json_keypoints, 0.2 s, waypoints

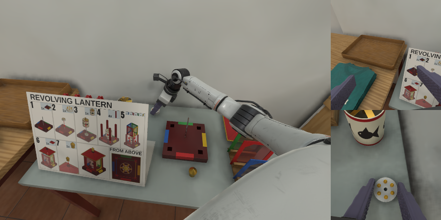R 652 -277 20, 37 31 -87, 65 -76 0, 46. L 470 333 411, 83 -17 -53, -18 -98 4, 128. Base. Head -30 44. Camera 141 -42 554, 62 -36 -69, -51 -86 0
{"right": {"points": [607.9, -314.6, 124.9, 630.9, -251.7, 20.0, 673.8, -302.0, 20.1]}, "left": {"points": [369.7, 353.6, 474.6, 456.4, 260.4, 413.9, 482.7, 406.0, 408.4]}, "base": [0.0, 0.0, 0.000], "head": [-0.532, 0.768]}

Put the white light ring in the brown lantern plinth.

{"right": {"points": [606.9, -315.1, 127.9, 633.3, -256.2, 23.0, 669.5, -298.7, 23.1]}, "base": [-0.1, 0.0, 0.000], "head": [-0.529, 0.768]}
